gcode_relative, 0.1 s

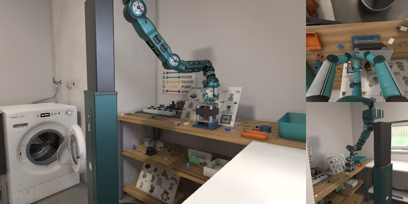R 552 -116 176, 0 0 -100, 24 97 0, 10, tips 0 -14 152, 11 6 153, -12 7 153. Base. Camera -371 -970 296, 50 86 -10, 86 -50 0

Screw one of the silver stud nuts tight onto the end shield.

G91 G1 X3.9 Y-1.2 Z-0.1 A0.0 B0.0 C0.0 S9.6
